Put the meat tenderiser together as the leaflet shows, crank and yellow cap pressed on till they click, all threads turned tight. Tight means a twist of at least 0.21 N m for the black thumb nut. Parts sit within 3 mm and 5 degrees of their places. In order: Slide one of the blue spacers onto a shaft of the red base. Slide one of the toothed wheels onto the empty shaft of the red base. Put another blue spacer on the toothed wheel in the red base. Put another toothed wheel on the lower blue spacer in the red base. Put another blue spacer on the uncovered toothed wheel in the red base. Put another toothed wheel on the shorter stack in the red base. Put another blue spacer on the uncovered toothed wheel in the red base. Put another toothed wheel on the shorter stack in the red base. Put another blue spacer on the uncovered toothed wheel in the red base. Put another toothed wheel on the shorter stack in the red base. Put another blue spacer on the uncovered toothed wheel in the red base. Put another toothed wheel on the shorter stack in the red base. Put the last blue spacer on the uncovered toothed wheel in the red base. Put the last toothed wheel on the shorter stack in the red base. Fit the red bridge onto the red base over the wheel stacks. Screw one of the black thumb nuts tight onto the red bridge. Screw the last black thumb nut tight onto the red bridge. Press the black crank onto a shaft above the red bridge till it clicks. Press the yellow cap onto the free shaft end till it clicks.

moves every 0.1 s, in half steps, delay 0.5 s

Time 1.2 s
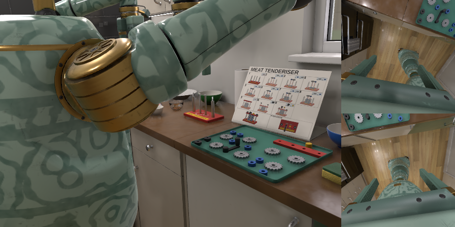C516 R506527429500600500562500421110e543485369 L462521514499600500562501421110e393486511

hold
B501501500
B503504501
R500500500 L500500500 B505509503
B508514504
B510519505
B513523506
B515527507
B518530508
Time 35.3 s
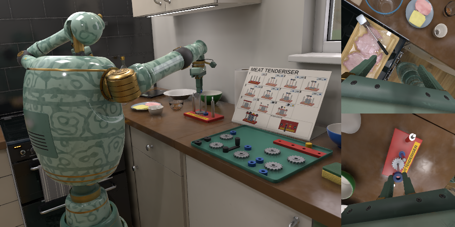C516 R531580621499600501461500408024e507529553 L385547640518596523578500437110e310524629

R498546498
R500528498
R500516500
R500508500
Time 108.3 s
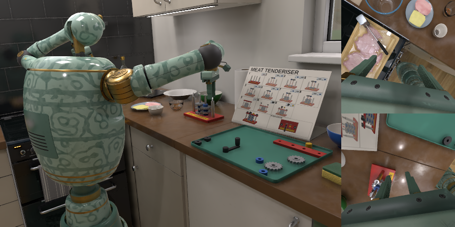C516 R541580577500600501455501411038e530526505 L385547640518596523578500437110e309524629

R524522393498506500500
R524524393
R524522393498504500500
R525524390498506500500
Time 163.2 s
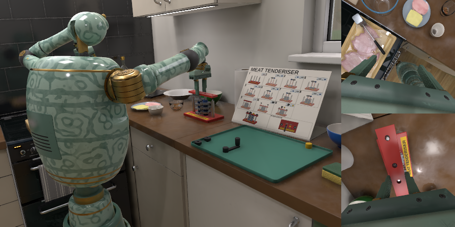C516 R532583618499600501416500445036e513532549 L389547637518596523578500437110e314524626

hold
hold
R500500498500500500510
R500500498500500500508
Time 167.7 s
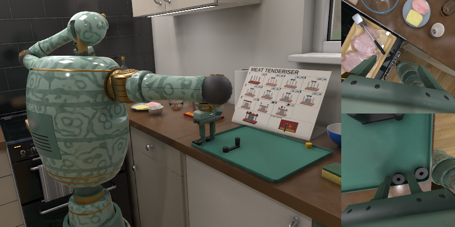C516 R528612528500600500420500440029e527545457 L389547636518596523578500437110e314524626

R508436537500484500500
R513442563500470500500
R518454580500464500500
R520460586500464500500e528468583
R520464588502462500500e520464588
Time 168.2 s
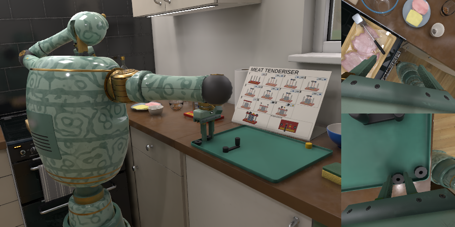C516 R529609528500600501420500440029e527545457 L389547636518596523578501437110e314524626

R520464586502462500500e514468585
R520464586502462498500
R520464586502464498500
R518464586500464500500
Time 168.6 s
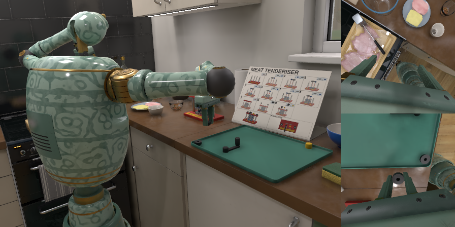C516 R531597540500600500432500427029e532541468 L389547636518596523578501437110e314524626

R518464584500462500500
R520464586502462500500
R520466586502462500500
R520470588502462498500
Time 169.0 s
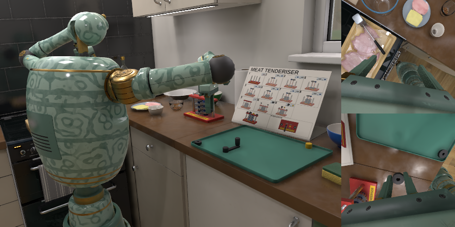C516 R536589559500600500456500410029e535533487 L389547636518596523578501437110e314524626

R520478586502464498500
R516496571502470500500
R512512551502478498500
R509514527500488498500
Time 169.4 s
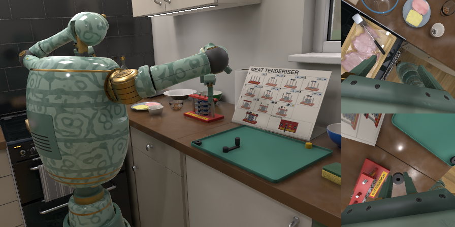C516 R540581578499600500482500402029e534528506 L389547636518596523578501437110e314524626

hold
hold
hold
hold
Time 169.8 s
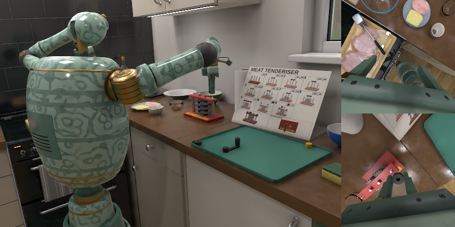C516 R543577596499600501508501400029e527525525 L389547637518596523578501437110e314524626

R498506500
R498512500
R500514500
R500516498
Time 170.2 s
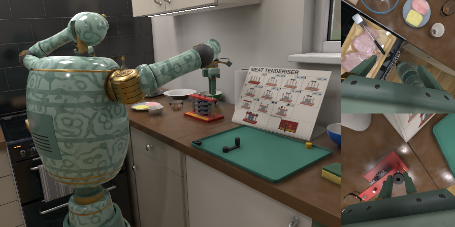C516 R545579599500600500514501401029e525526530 L389547637518596523578501437110e314524626

R500516498
R500512498500508500500
R500510500500544500500
R500510500500586502500
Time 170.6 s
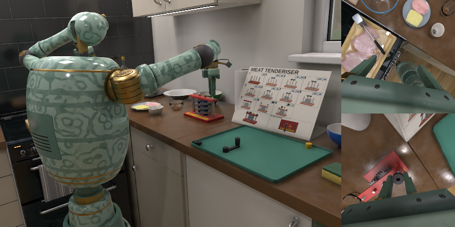C516 R544580600500600500514500401029e525527530 L389547637518596523578500437110e314524626

R498510498500606502500
R498508498500610502500
R498500500500608500500
R498500500500610500500
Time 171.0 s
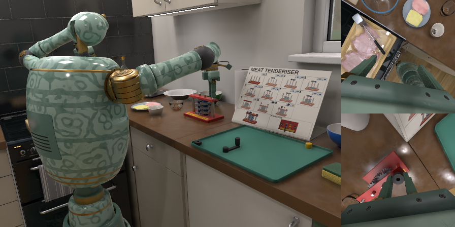C516 R545582600500600501511501401029e526528530 L389546636518596523578500437110e314524626

R498500500500610500500
R498500500500610500500
R498500500500608500500
R498500500500610500500
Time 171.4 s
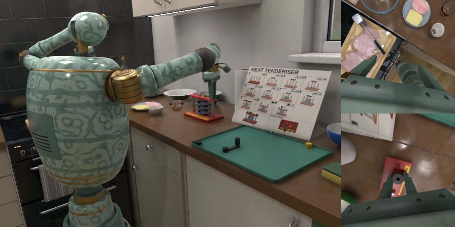C516 R545583600499600501444500417029e526530529 L389547636518596523578500437110e314524626

R498500500500610502500
R498500500500610502500e502516502
R498500500500610500500
R498500500500610500500
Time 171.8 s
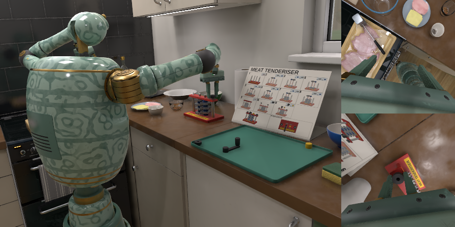C516 R545583600500600501401500484029e527531529 L389546636518596523578500437110e314524626

R498500500500608502500
R498500500500610502500
R498500500500610500500
R498500500500608500500
